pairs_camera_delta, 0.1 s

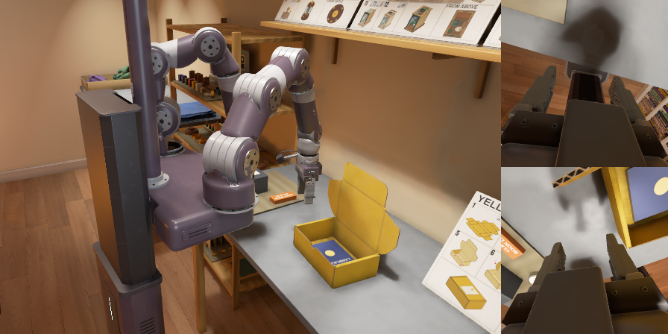R 182 94 1329, -1 91 40, 18 40 -90, 62. L -36 94 1325, -2 91 41, 58 34 -74, 80. Base. Camera 756, 2 -92 -40

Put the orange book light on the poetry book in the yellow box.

R: position x=+0 y=+0 z=+1 | L: position x=+0 y=+0 z=+1 | base forward=+5 left=+13 turn_left=+6.1
